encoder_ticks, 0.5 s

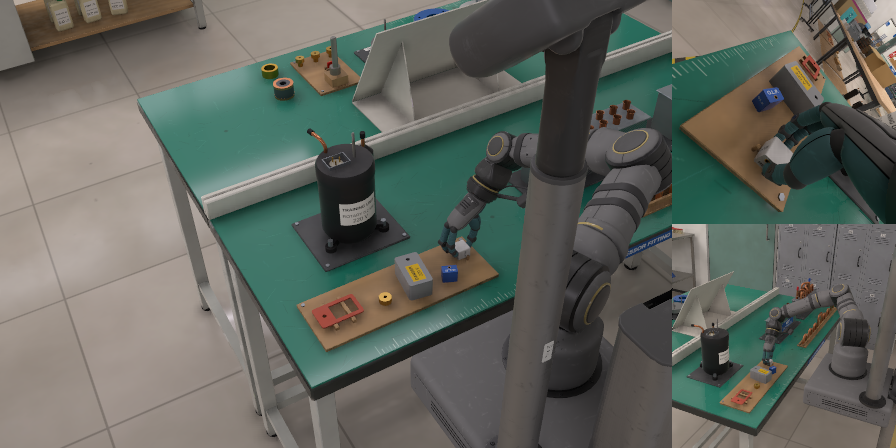R joints 71 75 62 93 -32 60 -97, 439 -92 20, 0 0 -100, 0 100 0, 23, tips 13 22 104, 20 58 105, 6 57 105. Torso joints 578. Base. Camera -506 585 1099, 69 -30 -66, -45 -89 -7
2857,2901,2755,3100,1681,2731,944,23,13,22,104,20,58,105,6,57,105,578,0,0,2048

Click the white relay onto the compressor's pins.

2881,2876,2768,3132,1698,2705,977,8,14,32,102,20,53,104,5,52,103,578,0,0,2048
